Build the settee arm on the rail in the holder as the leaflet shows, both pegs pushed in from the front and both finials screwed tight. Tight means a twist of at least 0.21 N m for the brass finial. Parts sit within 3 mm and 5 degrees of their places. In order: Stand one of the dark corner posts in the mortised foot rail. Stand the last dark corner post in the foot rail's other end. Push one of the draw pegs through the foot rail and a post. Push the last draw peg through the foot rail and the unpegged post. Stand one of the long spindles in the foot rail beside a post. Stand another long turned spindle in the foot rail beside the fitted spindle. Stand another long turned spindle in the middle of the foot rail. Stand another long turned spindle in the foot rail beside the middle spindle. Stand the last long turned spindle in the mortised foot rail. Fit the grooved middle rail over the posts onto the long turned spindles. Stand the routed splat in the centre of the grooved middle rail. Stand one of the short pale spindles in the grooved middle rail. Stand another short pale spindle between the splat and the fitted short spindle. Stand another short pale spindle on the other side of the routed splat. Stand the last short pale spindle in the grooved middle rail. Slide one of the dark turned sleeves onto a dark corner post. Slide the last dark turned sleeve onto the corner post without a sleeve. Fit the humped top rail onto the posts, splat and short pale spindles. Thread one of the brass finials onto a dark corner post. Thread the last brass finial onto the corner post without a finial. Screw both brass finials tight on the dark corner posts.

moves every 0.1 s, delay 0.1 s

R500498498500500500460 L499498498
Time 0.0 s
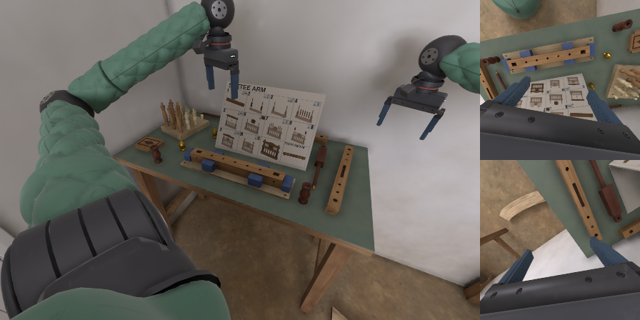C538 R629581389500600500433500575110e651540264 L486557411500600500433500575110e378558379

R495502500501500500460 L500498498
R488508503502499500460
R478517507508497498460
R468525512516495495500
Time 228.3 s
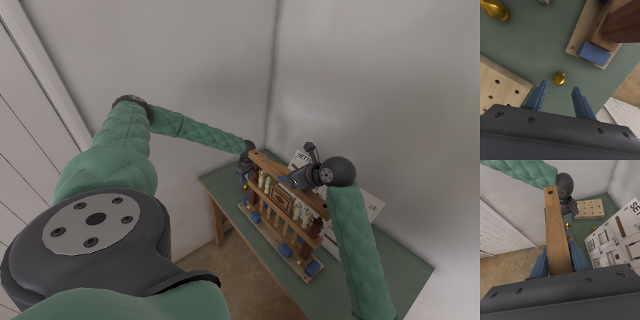C538 R540623381456564563582500557036e584666249 L509691445500600500429500430048e412568397

R500514498e490505495
R500511498e497502497
R500506498
R500501498500500500500
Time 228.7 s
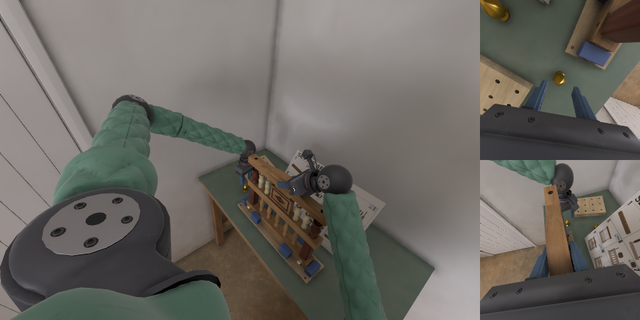C538 R540630381456564563582500557036e579670246 L509691445500600500429500430048e412568398

hold
hold
R500500498
R500504498
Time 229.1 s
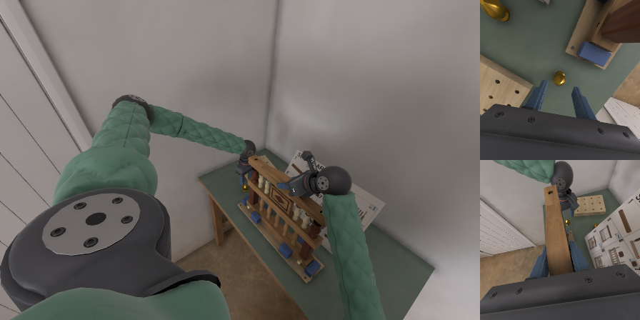C538 R540631381456564563582500557036e578670245 L509691445500600500429500430048e412568398

R500508498
R500508498
R500507498
R499506498
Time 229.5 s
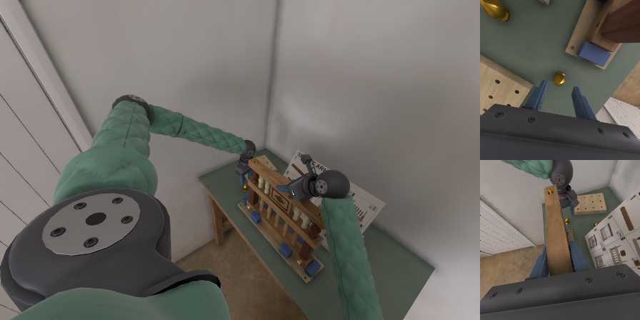C538 R540634381456564563582500557036e578671244 L509691445500600500429500430048e412568398

hold
R500500498
hold
hold
L499506500
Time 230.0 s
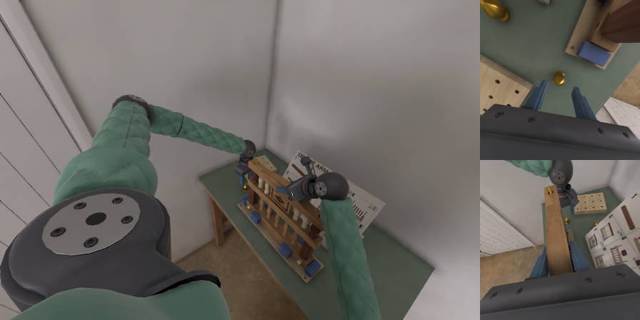C538 R540636381456564563582500557036e578672243 L509691445500600500429500430048e412568398

L499515501500500499500
L499523500
L500526500
L500522498
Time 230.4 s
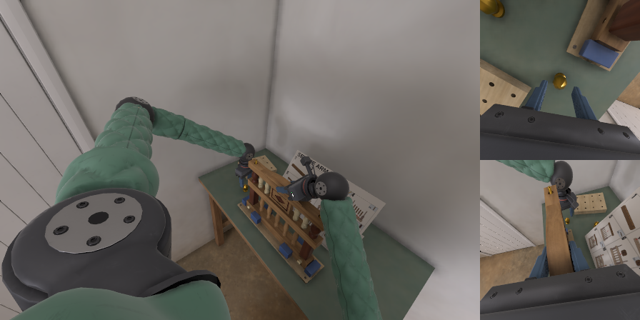C538 R540636381456564563582500557036e578672243 L508698446500600500429500430048e414571398

R500501498500500500514 L500513499501500500460
L499505498501500500460
L500499498500500500460
L500497498500500500460
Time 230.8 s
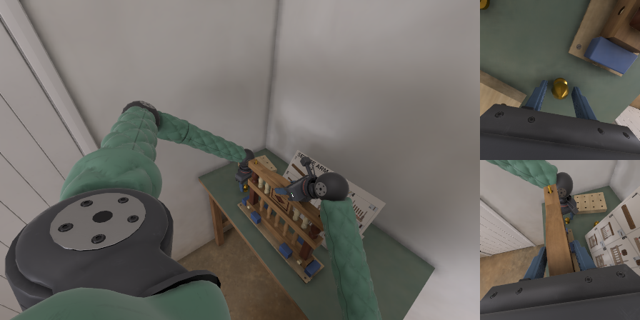C538 R540636381456564563582500557050e577672242 L508705446500600500429500430047e417574399

R500498499 L500497499500500500470
L500498499
R500497498 L500497499
R502494494 L500492498e507498503
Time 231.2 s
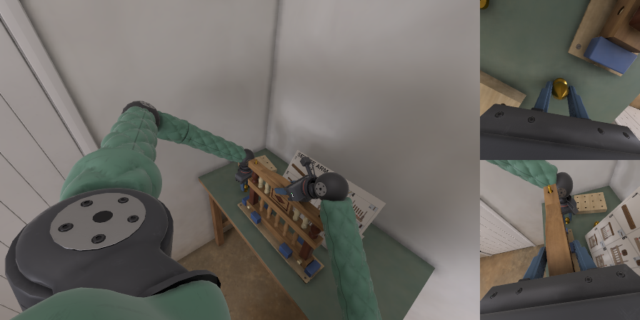C538 R540636381456564563582500557050e577672242 L508705446500600500429500430030e417574399

R506490490 L500486498
R510485484e510496500 L501479499
R513481480500499499500 L500473498
R518479473502495494500 L500464496
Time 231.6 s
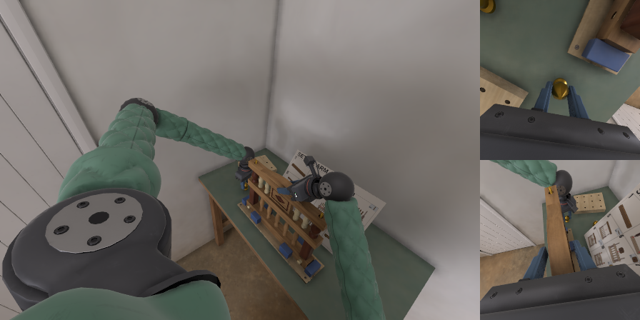C538 R543632377456564563582500557050e581671240 L509699446500600500429500430030e415570398

R521479468504489488500 L501457493500499500500
R520483469506483481500 L502451490500497500500
R518487473507478476496e556475499 L503446489500495500500
R515490477507475475500e556470501 L502446489500494500500
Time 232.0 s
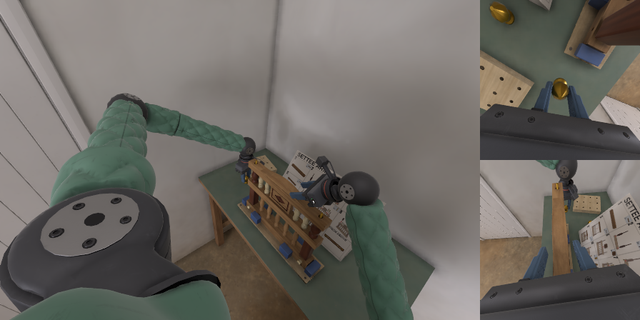C538 R550625366458568560572484568050e594668238 L509684444501600500430501428030e408566396

R515490478506473475500 L503445489500494500500
R514490477506472476500 L502446488500494501500
R515490477505471476500 L502445488499494501500
R515490477505471477500 L503446488499494500500
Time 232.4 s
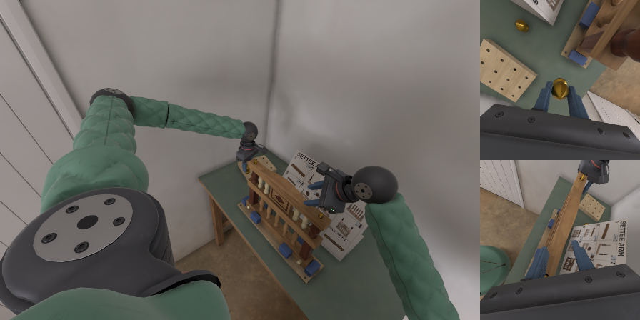C538 R556622357464577553531457585046e616656236 L510662439500600501437501423030e400561393

R515489477505471478500 L503445488500494500500e495490498
R514490477504470479500 L503444488500494500500e497490499
R514490477503470480500 L503445488500494500500e497492499
R515490477502469480500 L503446489500494500500e499494500
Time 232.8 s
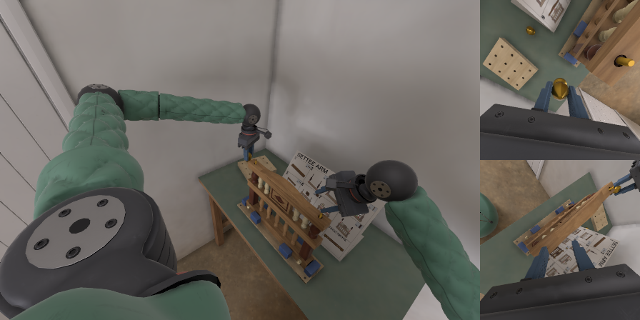C538 R562618348470584544479449583046e633642234 L511640435500600500444500417030e395557390

R515490478502468481500 L503447487500494500500e501494500
R515489478502467482500 L506452480499494500500e503494502
R515490476501467483500 L508463470499493500500e505495502
R514489477500468485500 L510484462500494501500
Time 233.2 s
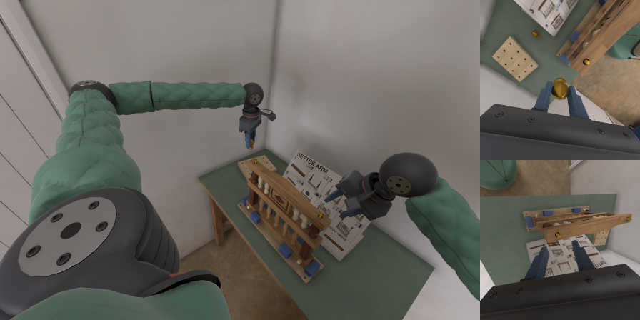C538 R569615339476591535431459560046e646627232 L512618429501600500451501413030e392554389

R515490477499467485500 L511502460500496500500
R515490477499466486500e520466496 L508515470500498500500
R514489477499466486500e526453493 L504517484
R514489477498465487500e530438491 L502513493
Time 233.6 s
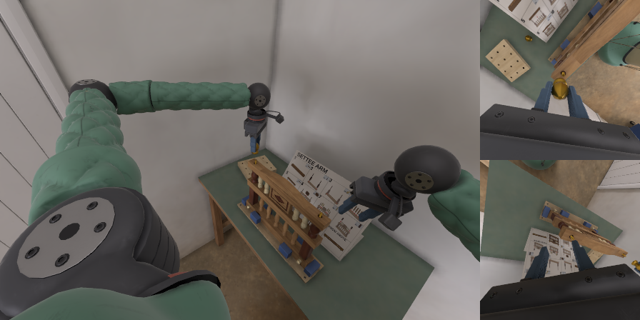C538 R575611330483595524404478519046e656614230 L516617416500600500457500410030e392554389

R515489477497465488500e527439490 L500508496
R515489477496465490500e517457492
R515489477496465491500e514460491
R515490477495465491500e514457490
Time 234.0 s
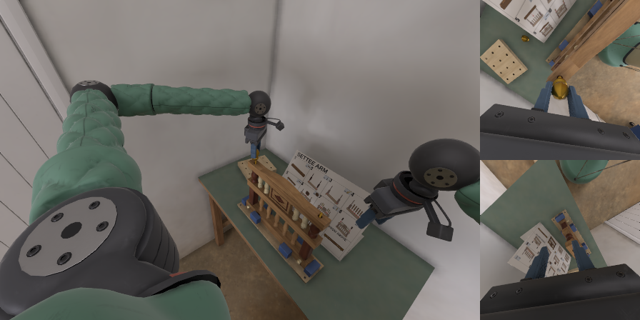C538 R581607321490599514405495469046e667590224 L516622414500600500457500410030e392555389

R515493477495465492500e511463490
R515499476495468494500e510463486
R516505475495472495500e507473485
R514508479496481497500e505490485
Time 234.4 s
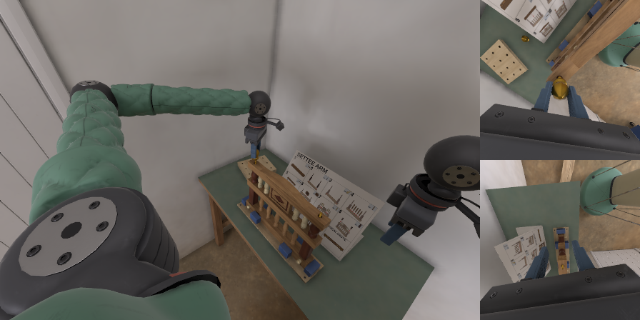C538 R587605312497600504431501428046e672573218 L516622414500600500457500410030e392555390

R508510485498491499500
R504505492
hold
hold
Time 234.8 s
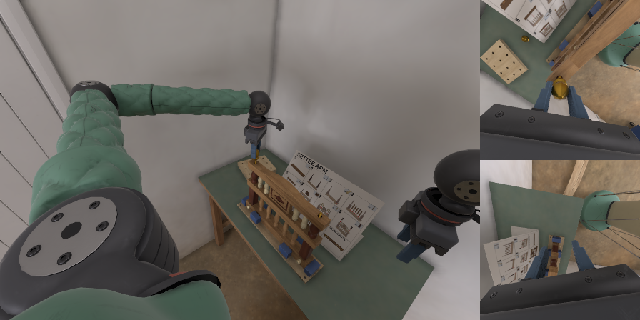C538 R591609306500600500445500416046e674571212 L516622414500600500457500410030e392555390

hold
hold
R500499498
R500500498
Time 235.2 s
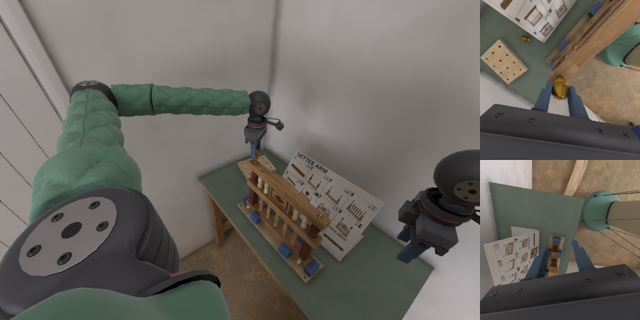C538 R591608306500600500445500417046e674571212 L516622414500600500457500410030e392555389

R500500498
hold
hold
L501502498
L501506498
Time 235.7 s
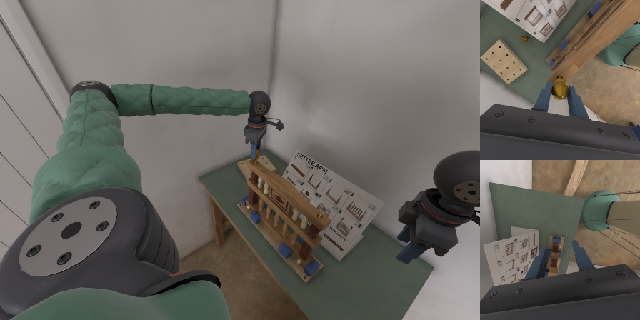C538 R591609306500600500445500417046e674571212 L516622414500600500457500410030e392555390

L501508498
L500508498
L500508498
L500507498500504500500
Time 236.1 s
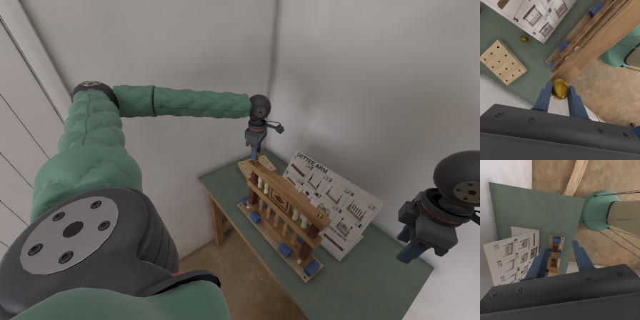C538 R591609306500600500445500417046e674571212 L517626414500600500457500410030e393555390

L500503498500522500500
L500500498500541500500
L500500498500552500500
L500500498500554500500
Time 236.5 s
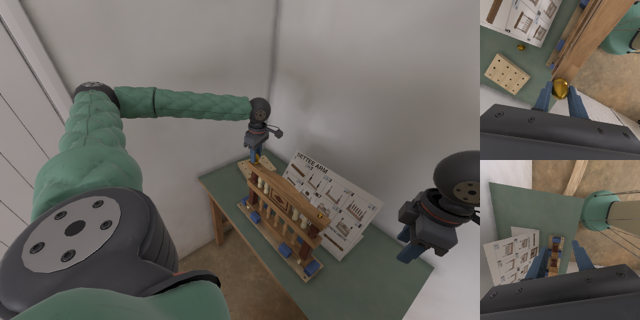C538 R591609306500600500445500417046e674571212 L517628414500600500432500426030e393556390

L500499498500555500500e506498504
L499499498500555500500
L500499498500555500500
L500499498500554500500
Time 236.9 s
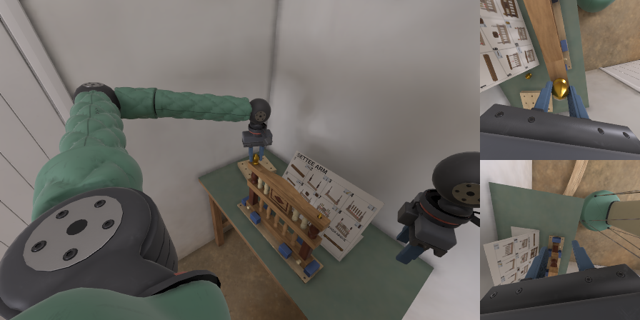C538 R591610306500600500445500417046e674572212 L517629414500600500400500506030e393556390

L500499498500553500500
L499499498500554500500
Re499502504 L499499498500554500500e506498504
L500499498500554500500
